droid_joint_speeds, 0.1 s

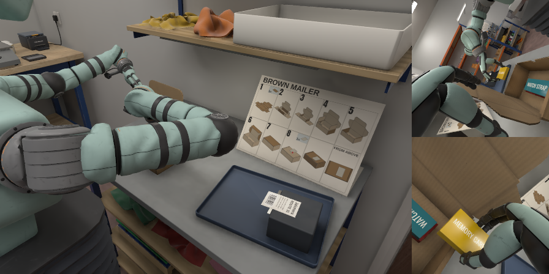R joints 80 42 -72 117 80 -112 130, 480 -51 921, -1 0 -100, 100 -5 -1, 45, tips 13 10 105, 18 67 105, 4 68 105. L joints 66 43 -23 51 163 -124 -57, 576 201 998, 9 -55 -83, 43 77 -47, 81, tips 13 9 104, 18 -87 105, 4 -87 105. Torso joints 227. Base. Camera -60 -647 1415, 66 53 -52, 62 -78 -1

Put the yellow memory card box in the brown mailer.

[0.21, -0.75, -0.10, -0.71, -0.01, -0.06, 0.09, 0.62, 0.000, 0.000, 0.000, 0.000, 0.000, 0.000, 0.000, 0.000, 0.000, 0.00, 0.00, 0.00, 0.00, 0.00, 0.00, 0.00, 0.00, 0.000, 0.000, 0.000, 0.000, 0.000, 0.000, 0.000, 0.000, 0.000, 0.000, 0.000, 0.000, 0.00]
